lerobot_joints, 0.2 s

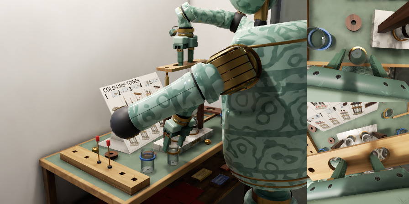R joints 121 41 -92 111 151 -119 117, 428 -165 349, -1 0 -100, -10 -100 0, 57. L joints 68 25 -93 127 75 -113 123, 362 44 75, 33 -9 -94, -26 -97 0, 68. Torso joints 302. Base. Camera -215 984 564, 55 -79 -27, -82 -57 -2
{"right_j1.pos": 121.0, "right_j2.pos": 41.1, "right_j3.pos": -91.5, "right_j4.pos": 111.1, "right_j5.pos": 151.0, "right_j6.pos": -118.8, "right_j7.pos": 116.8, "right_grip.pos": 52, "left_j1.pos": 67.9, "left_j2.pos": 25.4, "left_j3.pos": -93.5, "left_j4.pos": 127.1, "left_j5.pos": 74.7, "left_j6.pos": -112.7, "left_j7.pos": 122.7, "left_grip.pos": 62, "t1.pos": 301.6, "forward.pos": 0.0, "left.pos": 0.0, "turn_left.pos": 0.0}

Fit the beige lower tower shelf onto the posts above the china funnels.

{"right_j1.pos": 119.6, "right_j2.pos": 41.3, "right_j3.pos": -91.6, "right_j4.pos": 111.9, "right_j5.pos": 149.3, "right_j6.pos": -117.8, "right_j7.pos": 116.6, "right_grip.pos": 43, "left_j1.pos": 67.9, "left_j2.pos": 25.4, "left_j3.pos": -93.5, "left_j4.pos": 127.2, "left_j5.pos": 74.7, "left_j6.pos": -112.7, "left_j7.pos": 122.7, "left_grip.pos": 61, "t1.pos": 301.7, "forward.pos": -0.1, "left.pos": -0.2, "turn_left.pos": 0.0}
